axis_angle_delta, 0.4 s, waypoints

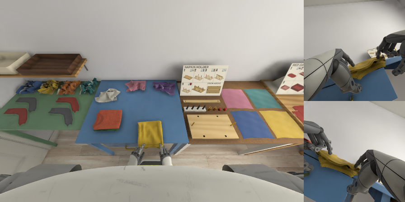R 272 -61 772, 80 22 -56, 57 1 82, 42, tips 12 11 134, 16 91 135, 7 47 80, -11 44 71. L 271 61 772, 73 -46 -51, -57 0 -82, 42, tips 12 -11 134, 16 -91 136, 7 -47 80, -11 -43 71. Base. Head 0 54. Camera 123 0 1589, 59 0 -81, 0 -100 0

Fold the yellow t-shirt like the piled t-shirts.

right position: 4.9 0.2 -0.2; rotation: -0.56 0.76 0.33 0.1; gripper: 4.3; thumb: 0.0 0.0 0.0; index: 0.0 0.0 0.0; middle: 0.0 0.0 -0.1; ring: 0.0 0.0 -0.1
left position: 4.8 0.0 -0.1; rotation: 0.71 0.12 0.69 0.1; gripper: 4.2; thumb: 0.0 0.0 0.0; index: 0.0 0.0 0.0; middle: 0.0 0.0 0.0; ring: 0.0 0.0 0.0
base: 0.0 0.0 0.0
